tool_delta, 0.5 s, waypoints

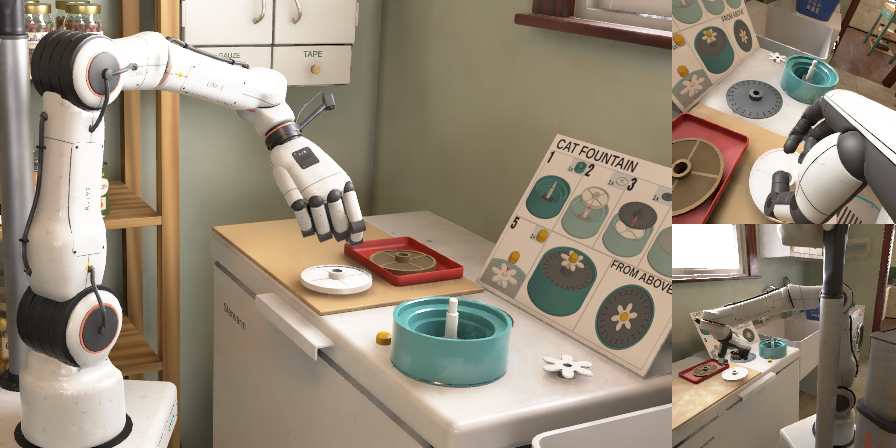R 37 513 1635, 30 94 15, 44 0 -90, 15, tips 24 41 154, 25 93 156, 9 61 103, -14 57 91, -30 55 83. Base. Camera 596, 1 28 96, 100 -4 0

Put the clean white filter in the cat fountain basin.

R464510508499498501504t500498501i500502501m500500503r500500503l500500502
